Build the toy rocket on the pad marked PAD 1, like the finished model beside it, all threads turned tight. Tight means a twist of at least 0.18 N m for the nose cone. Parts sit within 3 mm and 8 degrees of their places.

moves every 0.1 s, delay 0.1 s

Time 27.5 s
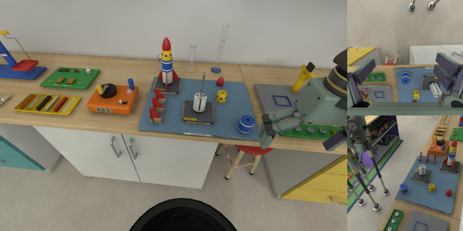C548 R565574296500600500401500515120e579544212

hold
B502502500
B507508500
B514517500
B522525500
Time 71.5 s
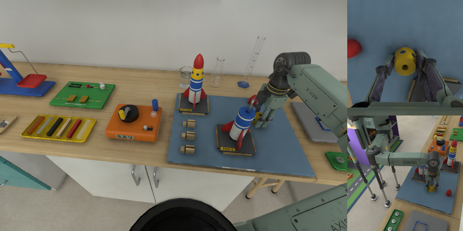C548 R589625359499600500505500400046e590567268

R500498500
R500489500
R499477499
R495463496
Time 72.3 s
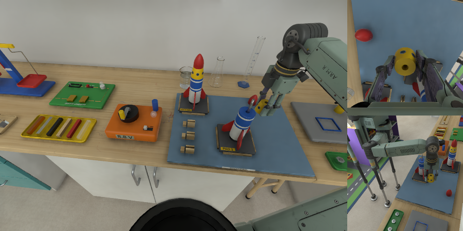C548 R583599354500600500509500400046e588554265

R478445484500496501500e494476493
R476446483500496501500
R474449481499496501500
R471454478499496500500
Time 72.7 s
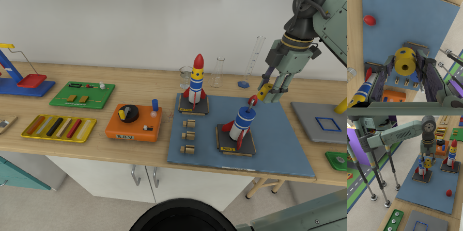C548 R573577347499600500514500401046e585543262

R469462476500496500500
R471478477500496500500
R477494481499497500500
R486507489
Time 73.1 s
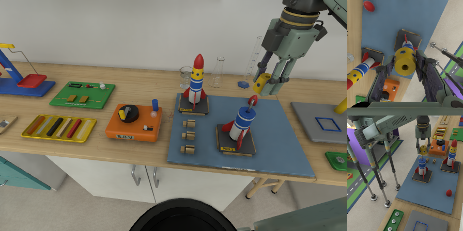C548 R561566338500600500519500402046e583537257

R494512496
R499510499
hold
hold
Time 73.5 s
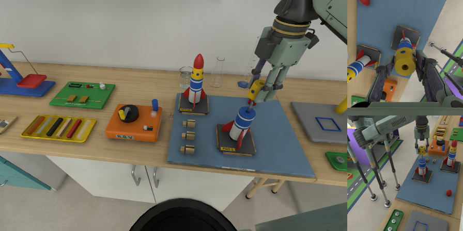C548 R560570337500600500520500402046e584539256

hold
R499503500501500501500
R498507500
R499509500
R499510500
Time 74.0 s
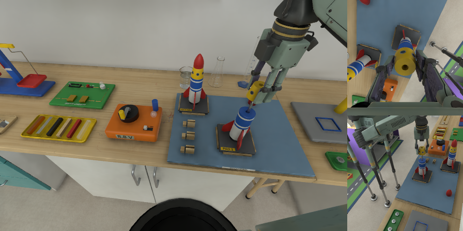C548 R559572337499600501519501402046e585540255

R500514500
R500518500
R500525500
R500527501
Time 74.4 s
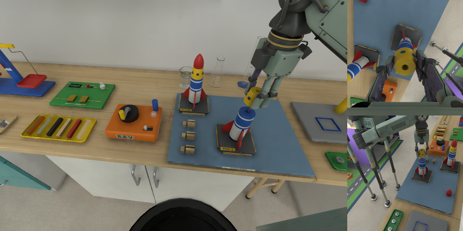C548 R559578337499600500520500402046e586543254

R500522501
R500514501e504510501
R500506501
R500502501
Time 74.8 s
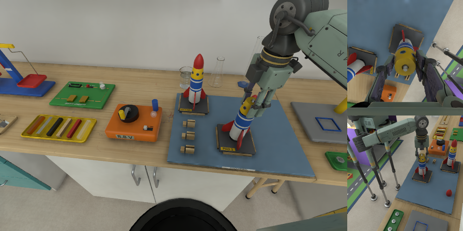C548 R559586337499600500520500402046e588547254

hold
hold
R500500501500500500514
hold
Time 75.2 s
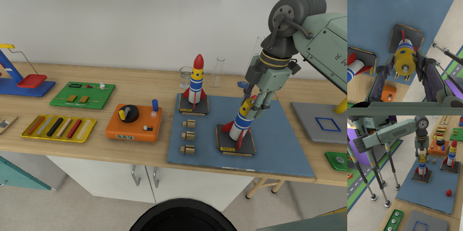C548 R559586337499600500520500402047e588547254

R500500500
hold
hold
hold
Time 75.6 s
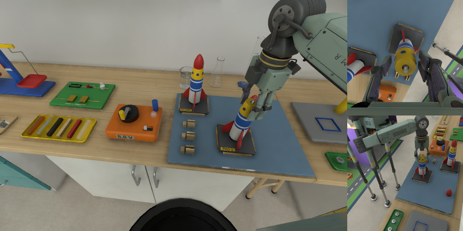C548 R559586337499600500520500402060e588547254

R500494500
R500485500
R503479500500497500500
R507481500500493501500
R515488503500486501500
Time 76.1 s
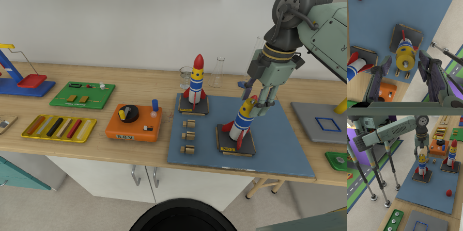C548 R560580337499600500522501403060e587545254

R523497506500478500500e500501502
R529505511500472499500e500501503
R530510514500468499500e502508508
R529513519500466500500e501507513
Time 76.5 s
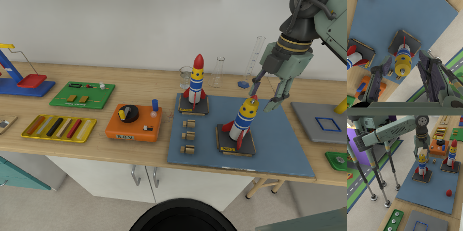C548 R570579340499600500553501415060e587547256

R526515522500466500500e499503515
R525515526500466499500e498505520
R522516529501467499500
R520517533501467499500
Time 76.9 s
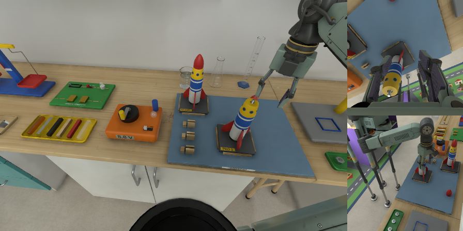C548 R581585349499600498586500449060e587550265

R518518535501467499500e494506530
R516518538501466499500e490500532
R514517540502467499500
R512518542502468499500
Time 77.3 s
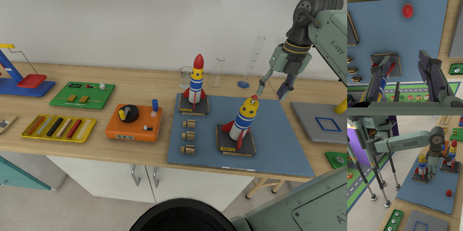C548 R588592364499600499600501494060e583552278

R510520544501468500500
R508521543501470499500
R505521538501473499500
R504521530502479499500
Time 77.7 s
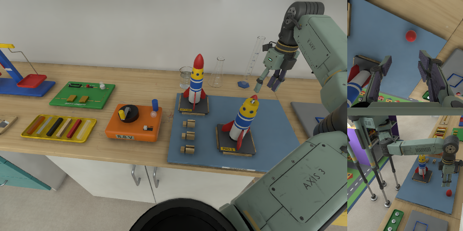C548 R593600381500600499593501537060e576557296

R502519520501487500500
R501514510501494499500
R499506504501498499500
R500502501
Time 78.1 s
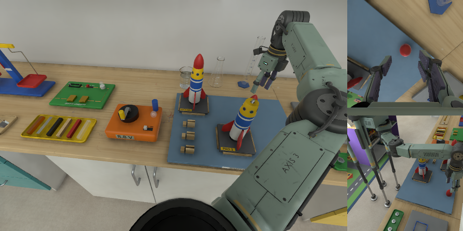C548 R593607388500600500585500552060e573561301

hold
R500500500500500500500
R500504500
R500512499
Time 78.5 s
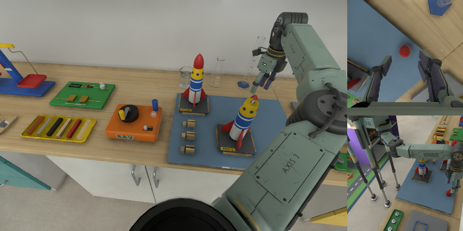C548 R593608388500600500585500552060e574561301

R501522498
R501529498
R500529499
R500526500
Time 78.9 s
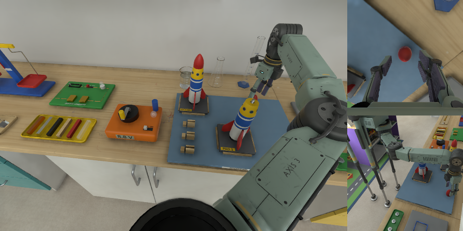C548 R594618387500600500585500552060e576566299

R500520500
R500515500
R500510500
hold
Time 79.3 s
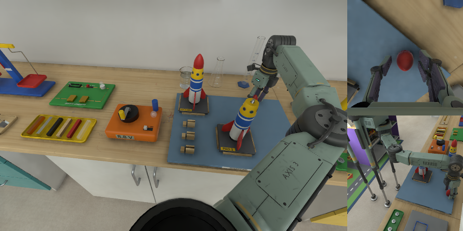C548 R594625387500600500585500552060e577569299

hold
hold
R500500500499500500469
hold
hold
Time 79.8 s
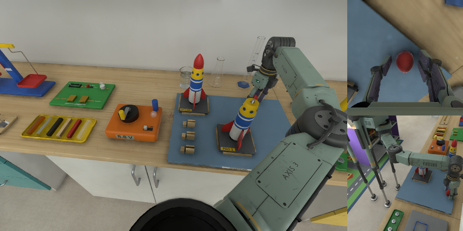C548 R594625387500600500585500552059e576569299

hold
hold
hold
hold
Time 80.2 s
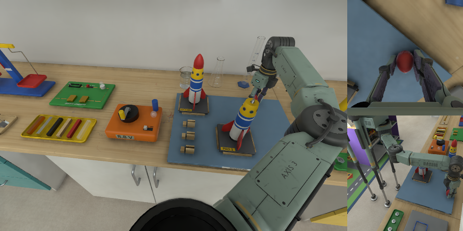C548 R594625387500600499585500552037e576569299

hold
R500498500
R499489499500499500500
R498477497500495500500
